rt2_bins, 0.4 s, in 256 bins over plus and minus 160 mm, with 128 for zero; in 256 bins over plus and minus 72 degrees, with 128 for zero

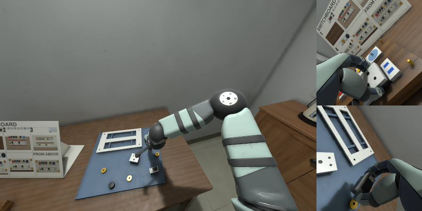R 481 -60 881, -1 -1 -100, 99 12 -1, 39, tips 13 13 104, 20 64 105, 5 63 105, -8 36 47. L 316 657 846, 14 -3 -99, -99 3 -14, 38, tips 12 -13 104, 20 -64 105, 5 -64 106, -9 -36 47. Base. Camera 138 -19 1413, 78 -21 -59, -26 -97 0

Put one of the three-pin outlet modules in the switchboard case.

0 128 128 128 128 128 128 180 128 128 128 128 128 128 128 128 128 128 128 128 129 128 124 127 133 128 182 128 128 128 128 128 128 128 128 128 128 128 128 128 128 128
